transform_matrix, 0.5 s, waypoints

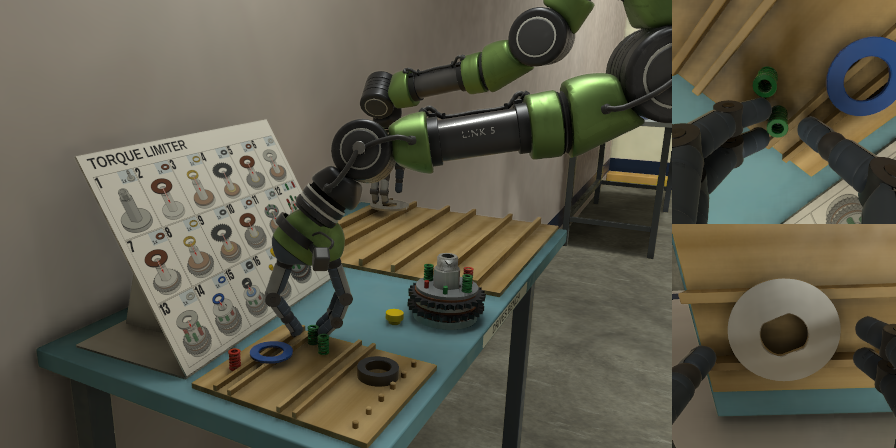R 583 -302 56, 0 0 -100, -3 100 0, 95, tips 0 -57 145, 12 56 147, -12 56 147. L 408 359 36, 0 0 -100, 80 60 0, 18, tips 0 18 146, 12 -17 147, -12 -17 147. Base. Camera 14 1018 392, 46 -85 -28, -88 -47 0
right matrix: -1.000 -0.029 0.000 0.583 -0.029 1.000 0.004 -0.302 0.000 0.004 -1.000 0.056; gripper: 0.095; thumb: 0.000 -0.057 0.145; index: 0.012 0.056 0.147; middle: -0.012 0.056 0.147
left matrix: -0.595 0.804 0.000 0.408 0.804 0.595 0.001 0.359 0.001 0.000 -1.000 0.036; gripper: 0.018; thumb: 0.000 0.018 0.146; index: 0.012 -0.017 0.147; middle: -0.012 -0.017 0.147
base: 0.000 0.000 0.000

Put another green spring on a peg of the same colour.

right index: 0.012 0.055 0.147
left matrix: -0.595 0.803 0.000 0.407 0.803 0.595 0.000 0.358 0.000 0.000 -1.000 0.033; gripper: 0.008; thumb: 0.000 0.013 0.146; index: 0.012 -0.011 0.147; middle: -0.012 -0.010 0.147
